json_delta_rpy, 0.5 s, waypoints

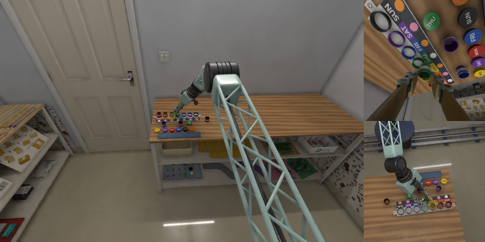R 1191 171 91, 34 43 -83, -77 64 1, 37. Camera 66 204 870, 78 -5 -62, -6 -100 0

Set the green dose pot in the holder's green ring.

{"arm": {"position": {"x": 25.0, "y": -7.1, "z": -7.9}, "rotation": {"roll": 0.4, "pitch": -1.4, "yaw": -0.4}, "grip": 0.18}}
